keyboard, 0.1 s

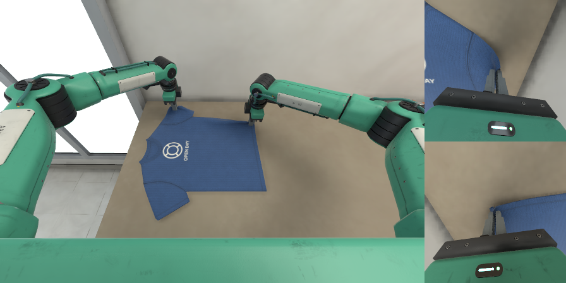R 178 566 552, 0 99 13, -1 13 -99, 5. L -180 545 633, -1 99 12, 1 -12 99, 5. Base. Head 0 52. Camera 1407, 0 79 61, 100 0 0

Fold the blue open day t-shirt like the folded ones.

R> r6 w5 i2 z2 L> r13 s1 i2
